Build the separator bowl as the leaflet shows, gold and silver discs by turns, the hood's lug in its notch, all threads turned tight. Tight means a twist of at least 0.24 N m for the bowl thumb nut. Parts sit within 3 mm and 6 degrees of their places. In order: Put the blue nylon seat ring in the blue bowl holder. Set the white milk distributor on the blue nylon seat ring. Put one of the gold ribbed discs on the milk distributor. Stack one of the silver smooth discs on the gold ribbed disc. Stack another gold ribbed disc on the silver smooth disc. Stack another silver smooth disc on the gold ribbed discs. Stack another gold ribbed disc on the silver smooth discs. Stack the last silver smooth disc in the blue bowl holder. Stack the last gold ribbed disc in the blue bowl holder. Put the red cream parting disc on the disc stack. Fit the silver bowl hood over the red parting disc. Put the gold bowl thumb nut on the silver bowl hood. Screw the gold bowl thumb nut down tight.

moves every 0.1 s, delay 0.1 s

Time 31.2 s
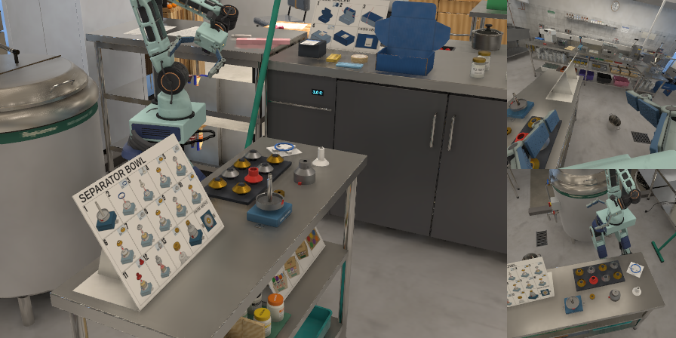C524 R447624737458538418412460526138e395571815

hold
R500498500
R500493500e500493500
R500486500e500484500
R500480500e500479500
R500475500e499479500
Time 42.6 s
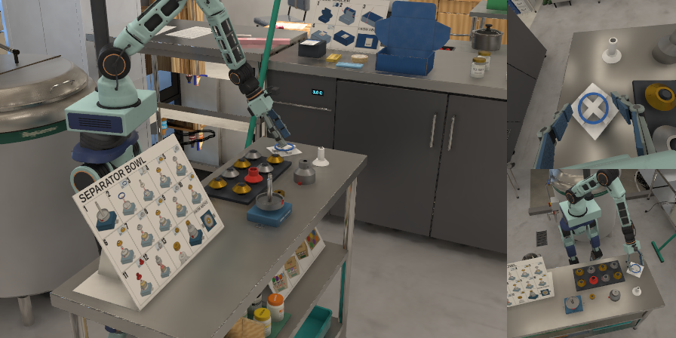C524 R526701772555583490481501402087e449565764

R499511500500503500500e505508508
R500506499e503504504
Re501501501
hold
R500500500500500500482
hold
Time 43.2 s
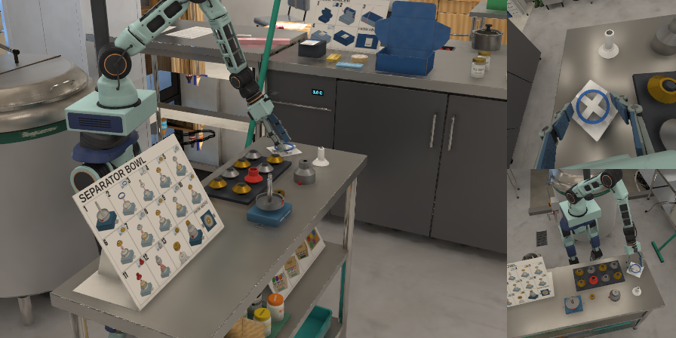C524 R526705772554583487476501403084e452568769

hold
hold
hold
hold
R500500500500500500492
hold
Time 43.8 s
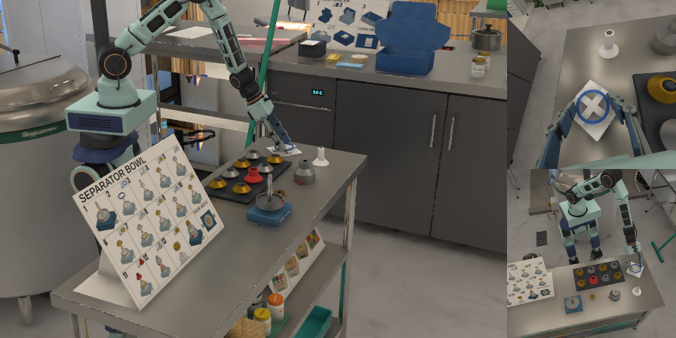C524 R526705772554583487476501403072e452568769

hold
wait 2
R500492500
R500481500
R499467499
R499456496499501501500
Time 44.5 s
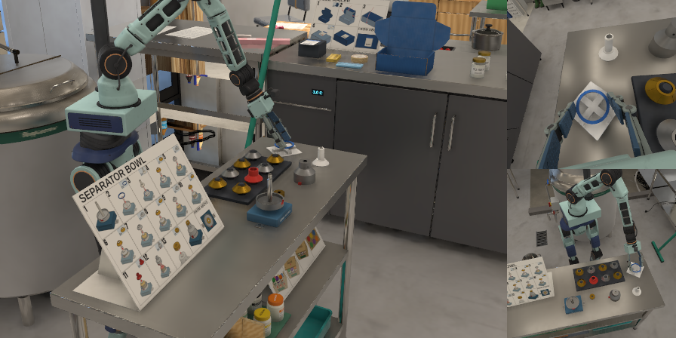C524 R526703772554583487476501403072e449565770

R498455484500503501500e467473508
R497461472500504500500
R495476457500504500500
R494488450500505500500
R494493447499505500500
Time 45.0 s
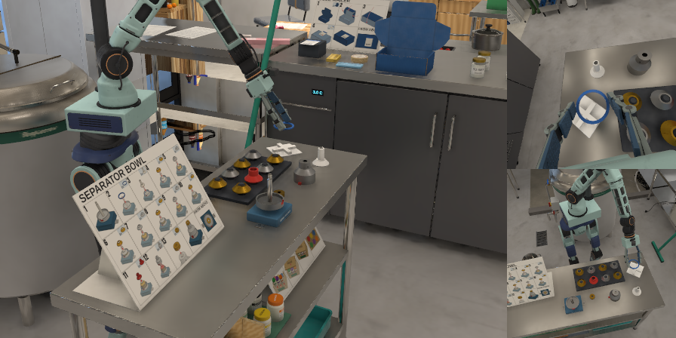C524 R525681763553583485473501404072e435552769

R492494447499505500500
R492493446500506500500
R492494447500506500500
R493494448499506500500e500499488
R493494447499506500500e502501497
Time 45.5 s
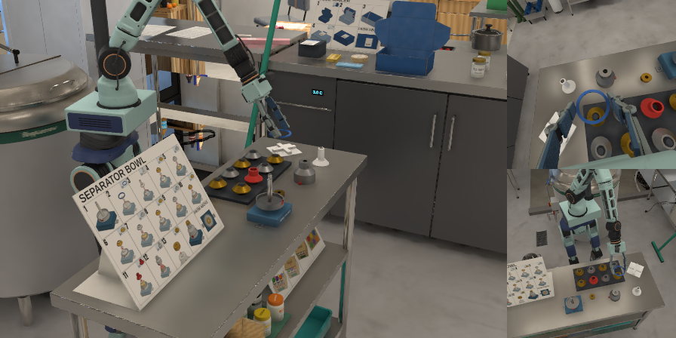C524 R520677731551583479462500407072e432549758

R493493448500505500500e504503499
R493493447500505500500e506503495
R493493446499506500500e507504491
R494493446499506500500e508505489
R493493446499506500500e508506487
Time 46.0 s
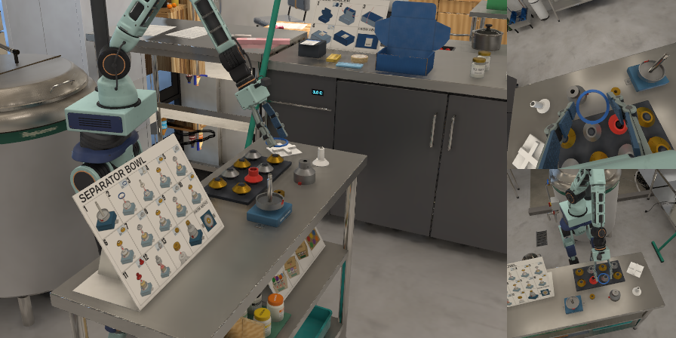C524 R517674704549583475454500411072e435550755

R493493447499505500500
R493493447499505500500
R493492446500506500500
R493494447500506500500
R493497448499505500500
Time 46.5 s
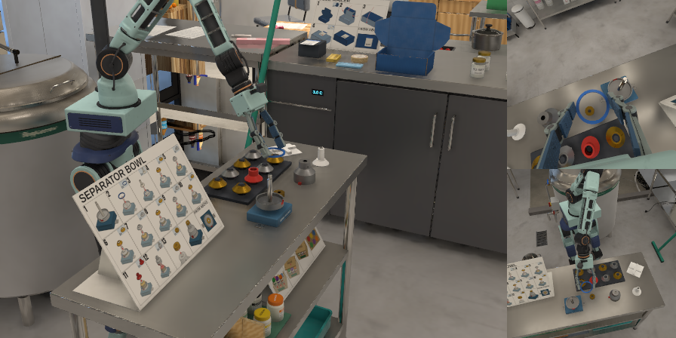C524 R513670672545583469444500417072e440555747

R494509454499505499500
R495522461500505499500
R497537475
R499544490499501500500
R500536499
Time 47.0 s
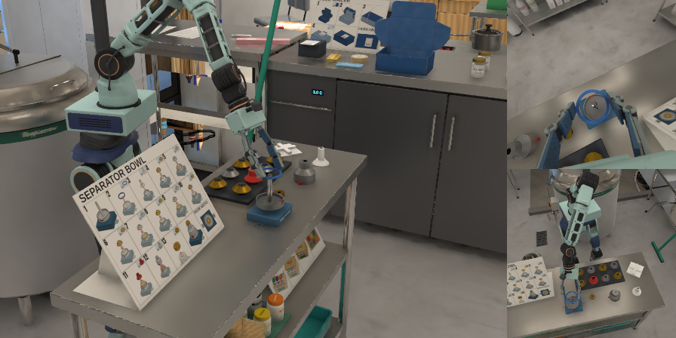C524 R509678649543584466437500422072e447564733

R500524501
R499511501
R500504501
hold
R500500501
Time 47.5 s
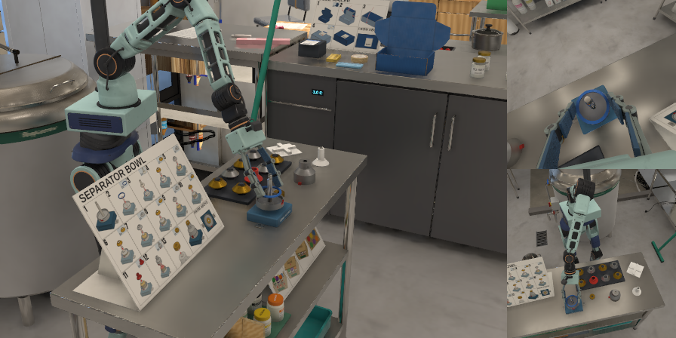C524 R509690648543583464437499422072e450569727

hold
hold
R501504499501500500500
R501508499
R502509499
R502508499500501499512
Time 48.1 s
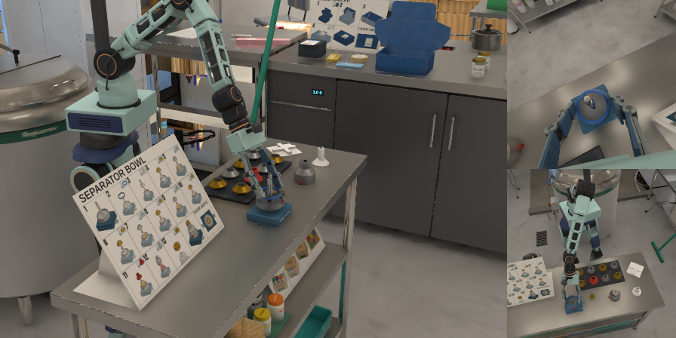C524 R510691648543584465437500422072e450570726

hold
hold
hold
hold
R500501500
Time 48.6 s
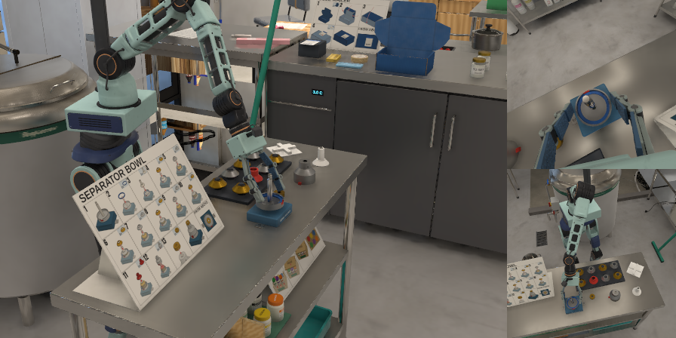C524 R510693648543583465436500423084e451571725

hold
R500500500
hold
R500498500
R499492502
R497483504500499500500e494489509
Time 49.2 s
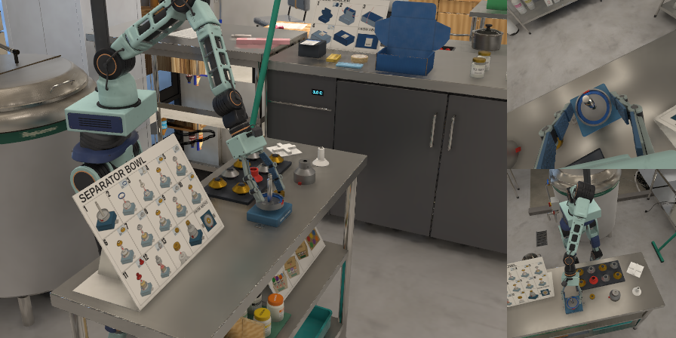C524 R510693648543583465436500423084e451571725

R495468508
R494457512500498500497
R499456522500496500500
R506464532500495500495
R516482540500493500500
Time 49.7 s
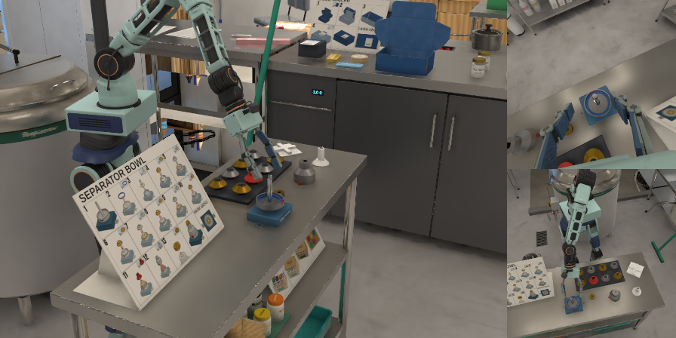C524 R508676654545583466440500420081e443560734

R523498545500491500496
R526506547500491500500
R527506547500491500496
R526507547500490500500
R527507548500490499497
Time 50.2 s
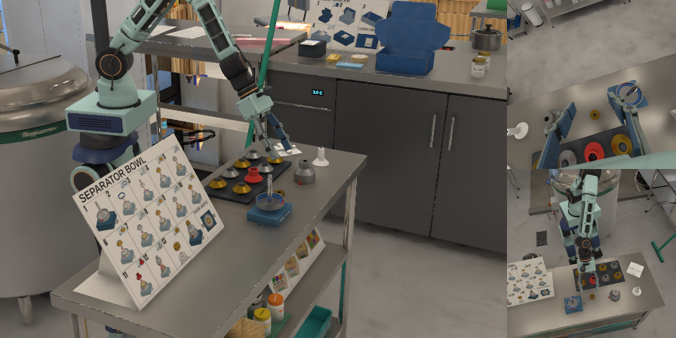C524 R520673678550583473452500412071e441556745

R527507548500490499500
R526506548500490500496
R527506548500491500500
R526507546500491499496
R526507547500490499500
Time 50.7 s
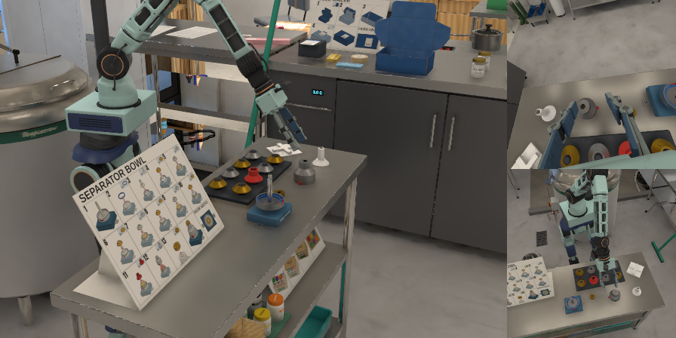C524 R533676703554582482468500405064e444558752

R526507547500490499497
R526509547500491499500
R525512546500491499500
R524519543500491499500
R521524537500493499500
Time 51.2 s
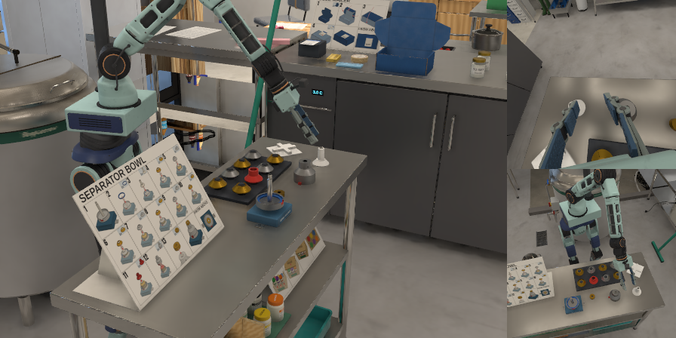C524 R549682731557581492487500401058e450564760

R515523525500495500500
R508516514501497500500
R503507506
R501501501
hold
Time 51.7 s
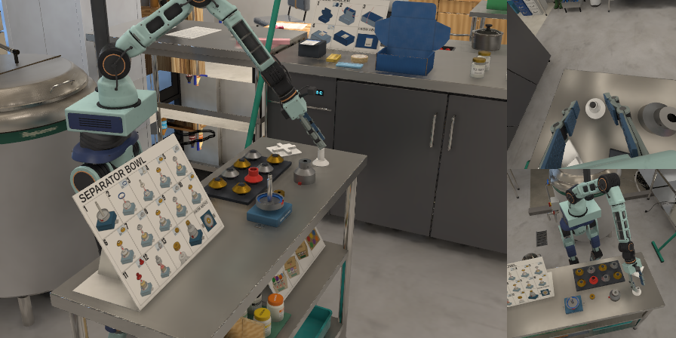C524 R556692743558581497495500400058e456572761

hold
R500504499500500500493
R500509499500500500481e504504493
R500517500e507509495
R500521501500500499484
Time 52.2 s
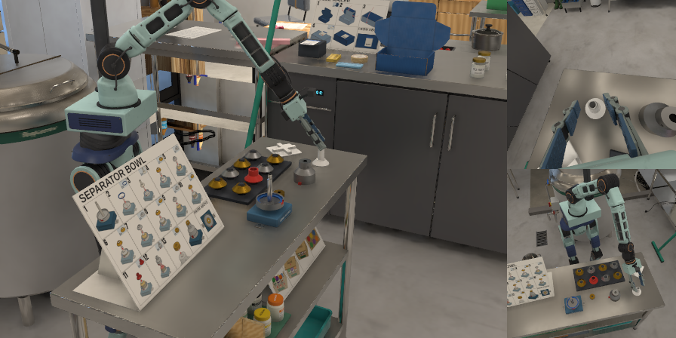C524 R556693743558581497495500400050e457573759

R500518500
R501510500
R501504499
hold
hold
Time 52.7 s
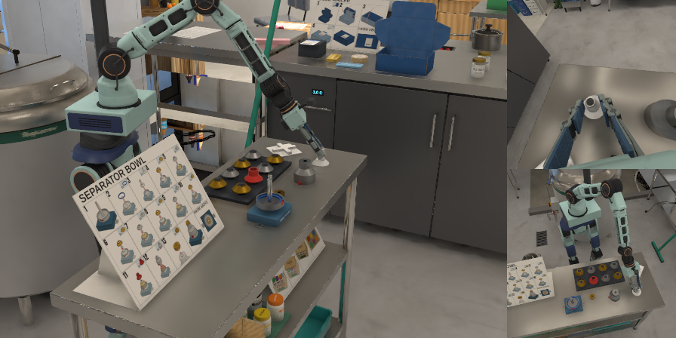C524 R556701743559581497495500400034e460578763

R499500500500500500480
hold
R500500500
hold
hold
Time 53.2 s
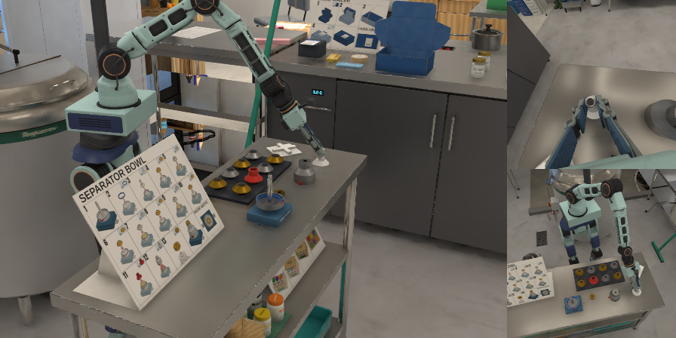C524 R556701743559581497495500400022e460578763

hold
hold
R500500500500500500490
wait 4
R500492500
R500482500
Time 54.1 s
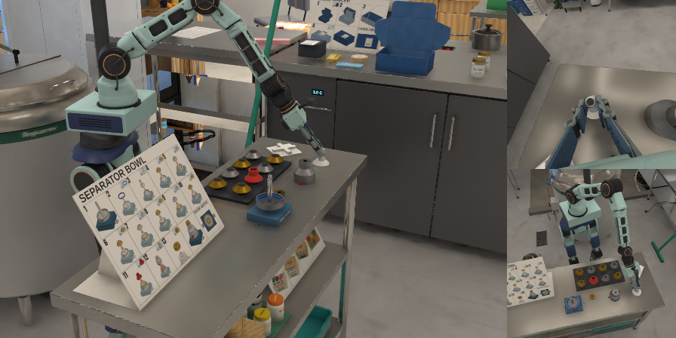C524 R556701743559581497495500400021e460578763

R499471499e488479491
R499463498500501500500
R495461492500503500500
R489462479499505500500
R484469466500507500500
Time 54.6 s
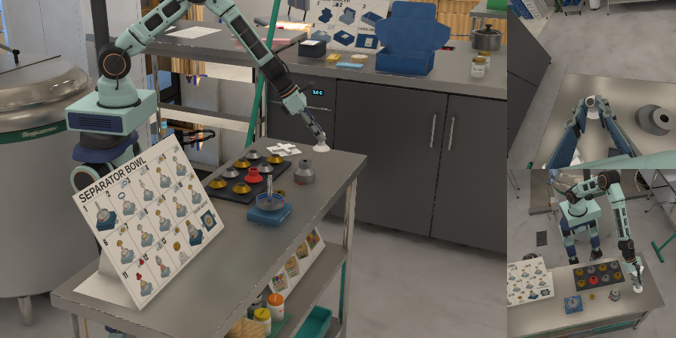C524 R556687743559581497494500400021e453568763

R479480457500509501500
R478487453500509501500
R477488452500510500500
R477488453500510500500
R476489452500510500500
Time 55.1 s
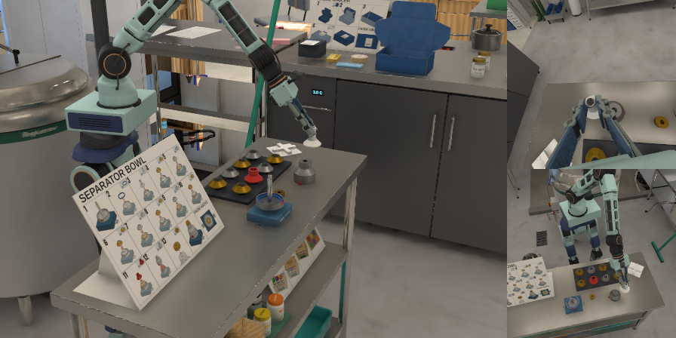C524 R544673719558581487478500403021e445559760

R477489453500510500500
R478488453499510500500
R476488452499510501500
R476488453500509501500
R477488453500509500500
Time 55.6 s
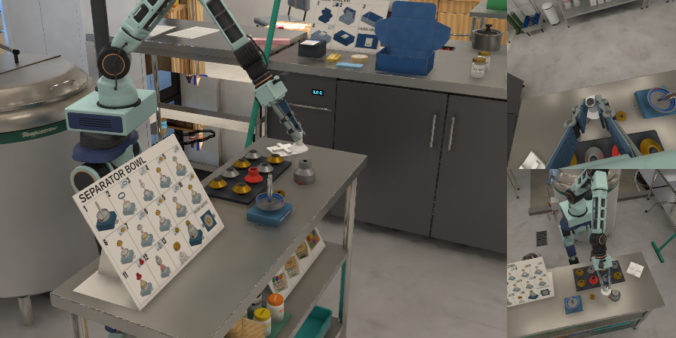C524 R531666693554581476460500408021e441555754

R477488452500510500500
R477489454500510500500
R477490453499510500500
R477493453499508500500
R477497453499507500500
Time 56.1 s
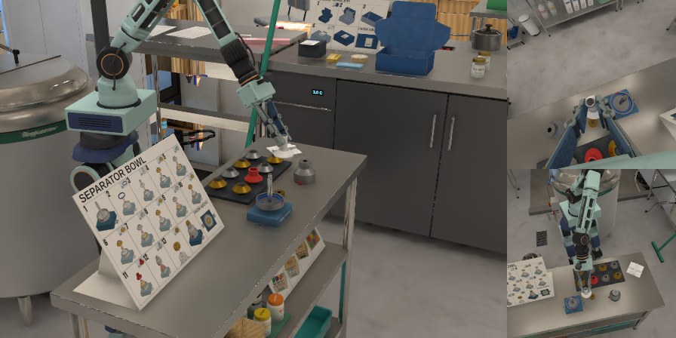C524 R518660667549581467444500417021e440555748

R481500461500506500500
R486502473500504500500
R493502486
R497501495
hold
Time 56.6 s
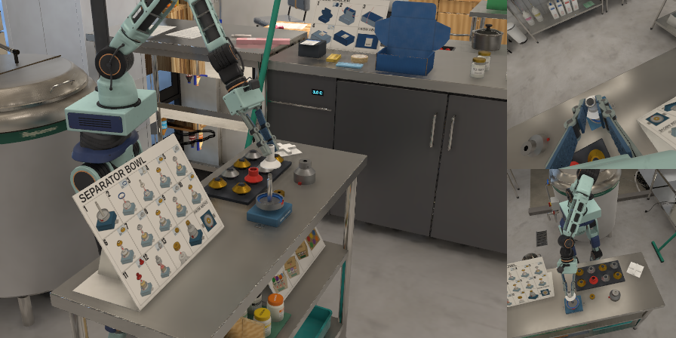C524 R509660649546581463437500422021e442557740

hold
hold
R500506500
R500513500
R500518500
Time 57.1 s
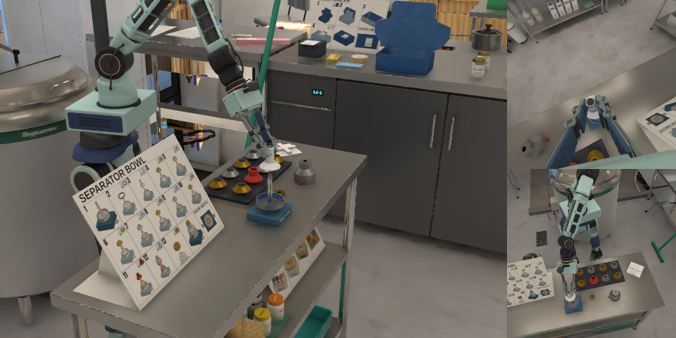C524 R509662649546581463437500422021e442557739

R500521501
R499523500500501500500
R500525500
R500530500
R499536500
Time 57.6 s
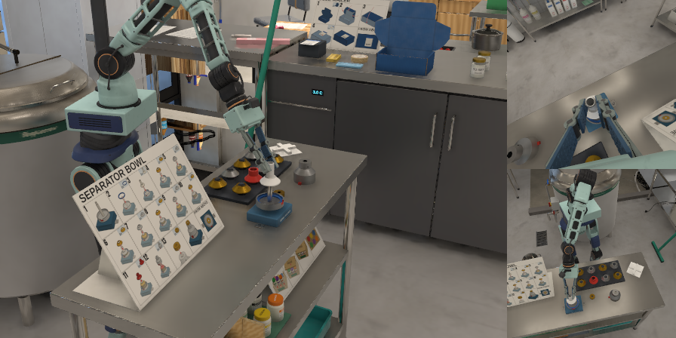C524 R509675648545581462436500423021e444560733

R500531500
R500523501
R500516501
R500511500
R500506500
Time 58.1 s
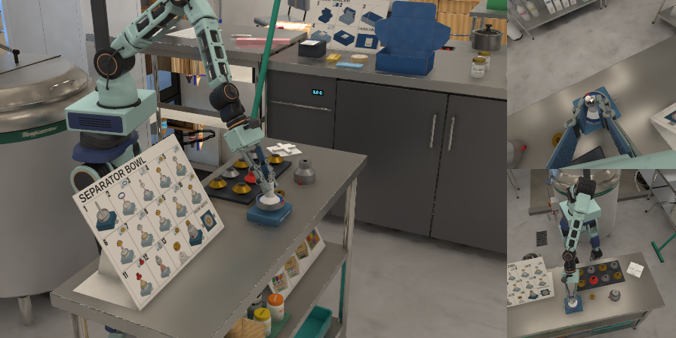C524 R509689649545581462436500423021e449568728

hold
hold
R500500500500500500500
hold
hold
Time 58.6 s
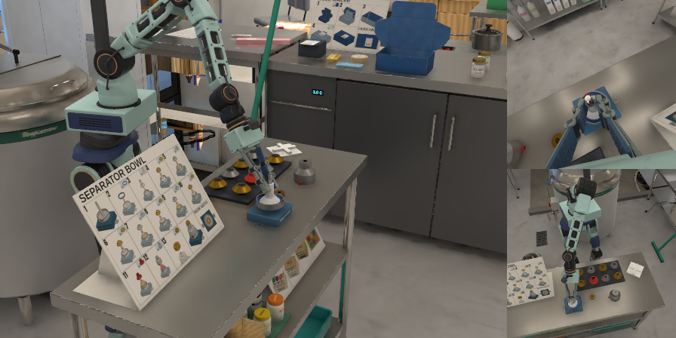C524 R509689648546580462436500423021e450568728

hold
R500501500500500500525
hold
hold
hold
hold
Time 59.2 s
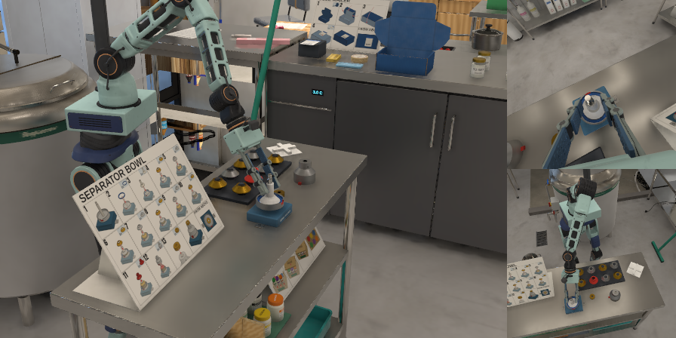C524 R509689648546580462436500423046e450569728

hold
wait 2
R498494502500500501500
R495486505
R490474511501499500500
R486469518501498501512
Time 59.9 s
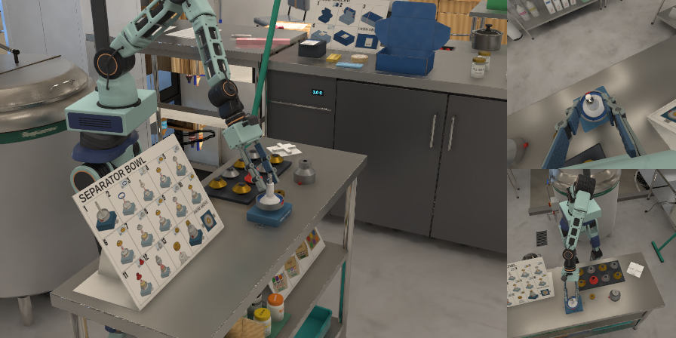C524 R508685650545581462437500423046e448566729

R480482527501498502500
R476502537502497502521
R476519539503496503500
R477527538502496503507
R479531535502496502500
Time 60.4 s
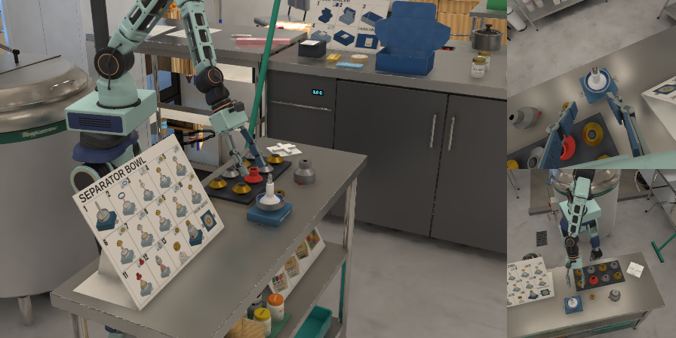C524 R497681665545583467441500420067e439555736

R481530532501497502500
R485523522
R491514513
R496507506
hold
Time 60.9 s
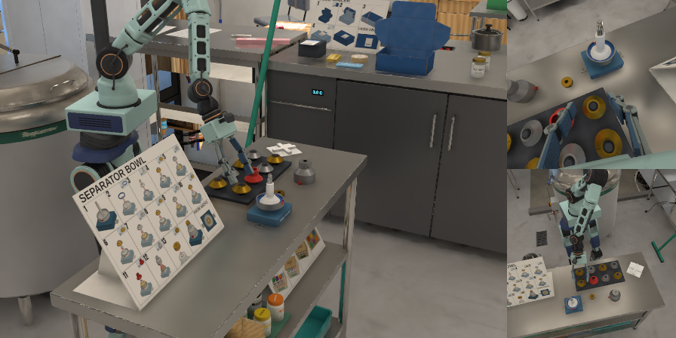C524 R488695680544584470444499417073e448562747

hold
hold
R500509500
R500517500501500500497
R501520500
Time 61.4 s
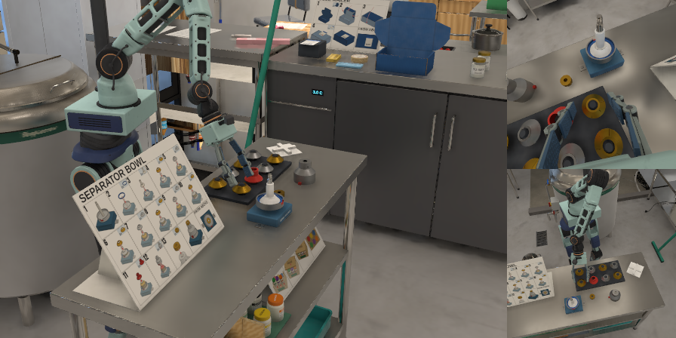C524 R488696680544585470444500417073e449563748

R501518499500500499500
R500511500
hold
hold
R500500499500500500482
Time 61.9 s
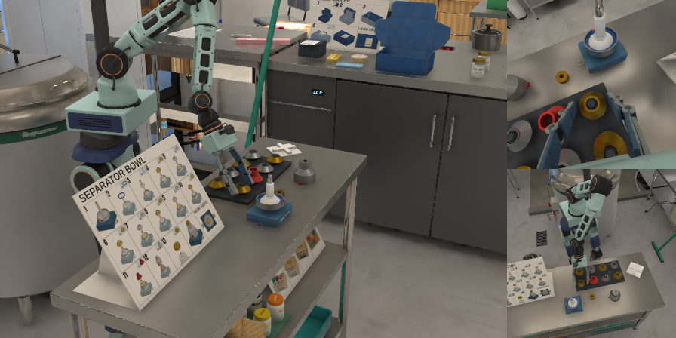C524 R489704680545584470444501417070e456571748

hold
R500500500
hold
hold
R500500500500500500493
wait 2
R500493500
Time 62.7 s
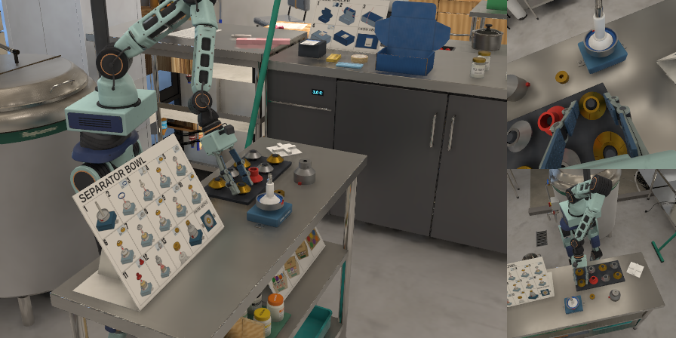C524 R489704680545584470444501417057e455571748

R500484500
R500471500
R501461499
R504457494501501501500
R509459486501502501504
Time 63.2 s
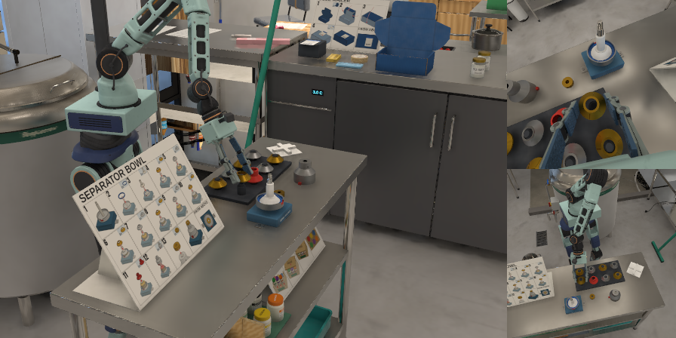C524 R489694680545584470444500417057e445559747

R515467477500502500500
R519477471500502500500e486494478
R524483466500503499500e505505490
R526486463499503500500
R526489462499503500500
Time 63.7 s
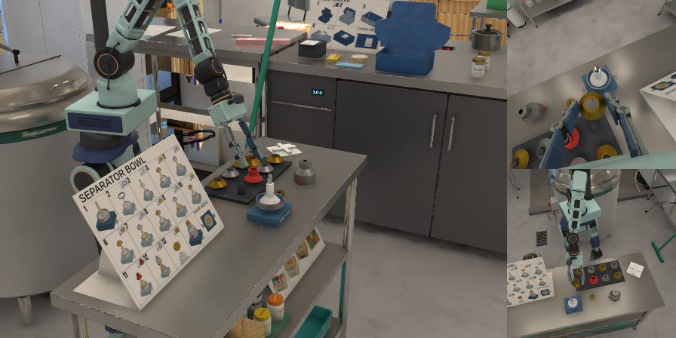C524 R497675666543585469440501420058e433551736

R525494463499503500500
R521499469499502499500
R515502479
R507501489
R502500497
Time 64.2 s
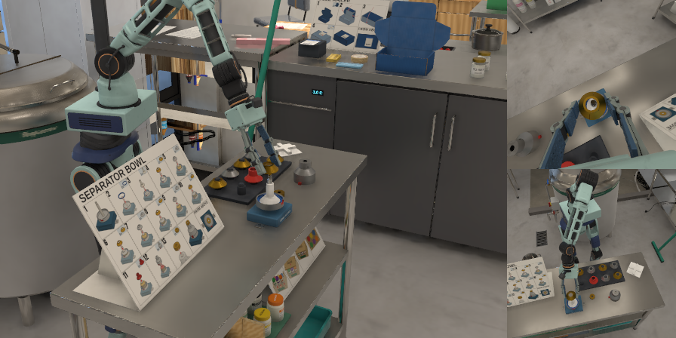C524 R509673649541585467437500422058e446562734

hold
hold
R500505500
R500512500
R500522500
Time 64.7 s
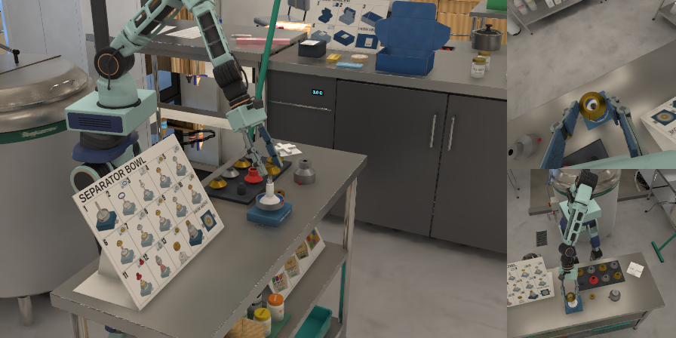C524 R510673648542584466437500422058e446563733

R500530500
R500533500
R500532501500501500500
R499524501
R500515501500500500514
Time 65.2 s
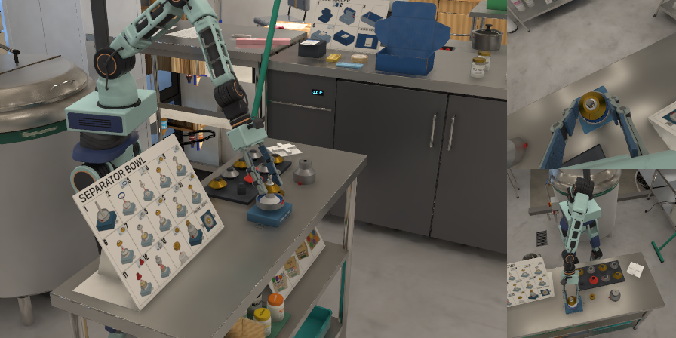C524 R510688648541584466437500422058e449568725

R499507500
hold
hold
hold
hold
R499493502
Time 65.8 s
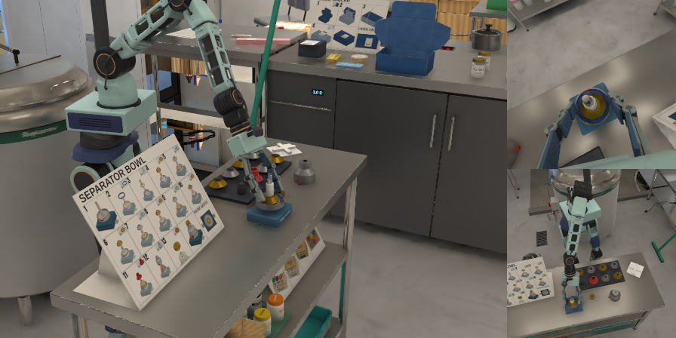C524 R510693648541584466436500423072e449570722

R497484504
R494471507
R490463511500499501500
R485464520501498501500
R482473529502497502500
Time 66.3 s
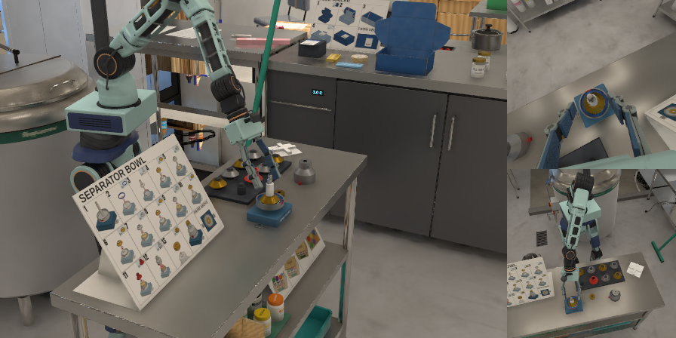C524 R507682651541585466437500422072e445562730

R480490537502495503500
R480505543502494503500
R479513545502494503500
R478515545502494504500
R479515544503494504500
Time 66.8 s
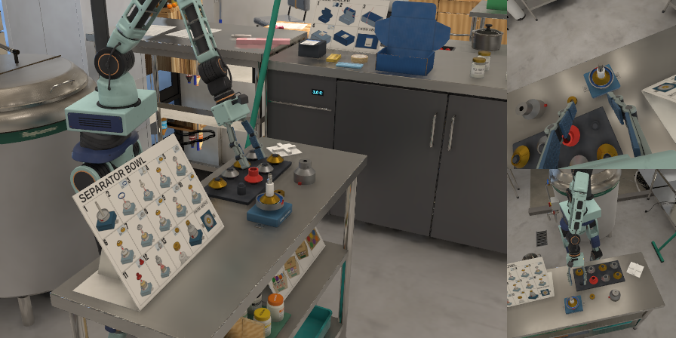C524 R496677672541587472444499417072e433550738

R480515543503494503500
R479517543502494503500
R479519543502494503500
R481522541502494503500
R483523536502495503500
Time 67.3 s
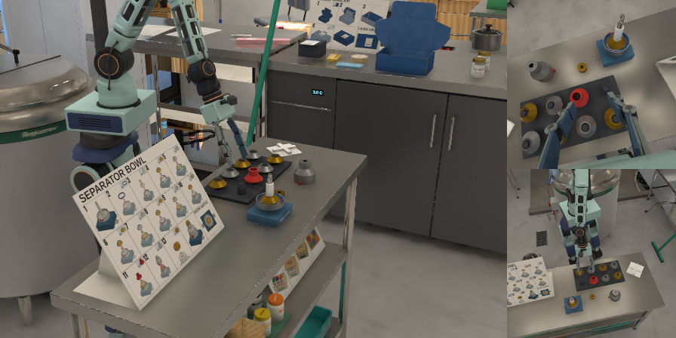C524 R485686696539590480454500411072e428547742

R488519524
R492514514501499501500
R497507506
hold
hold
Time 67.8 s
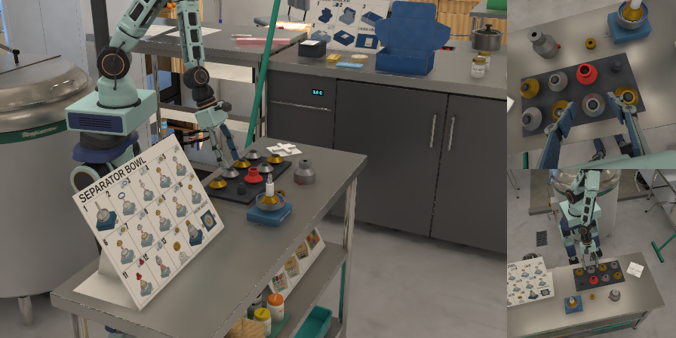C524 R479694708537591483458500409072e436551752

R500509501
R500518501
R500522501
R499519500499500500500
R499511500
